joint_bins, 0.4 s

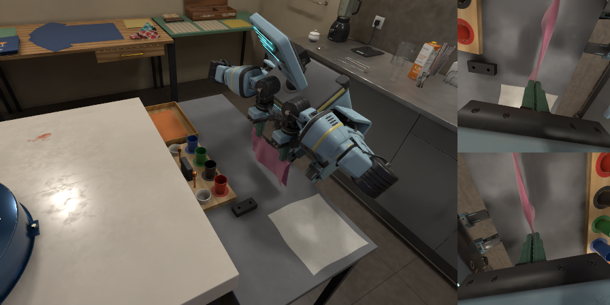R joints 142 -1 -76 99 109 -101 13, 361 79 957, 0 -1 -100, 100 1 0, 2. L joints 147 59 -78 131 118 -105 -13, 362 244 958, 0 1 -100, -100 -1 0, 2. Torso joints 263. Base. Camera 934 790 1604, -40 -65 -65, -88 47 7

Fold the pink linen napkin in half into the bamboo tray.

136 164 122 153 138 132 116 0 132 88 124 113 124 138 151 0 128 128 128 128
